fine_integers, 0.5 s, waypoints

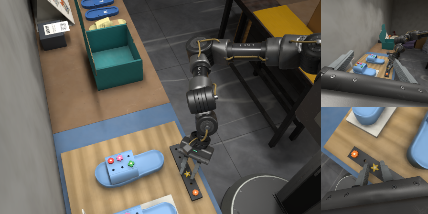R 520 -155 889, 38 37 -85, 70 -72 0, 31. L 509 167 1200, 39 -92 -7, -89 -35 -31, 110. Camera 787 211 1878, -22 -54 -81, -94 34 3
51973,-15476,88914,-26223,-10682,-7595,3095,50909,16662,120043,14411,-13231,16564,11000

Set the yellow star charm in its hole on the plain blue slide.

51972,-15473,88884,-26310,-10707,-7418,0,50892,16675,120052,14408,-13230,16568,11000
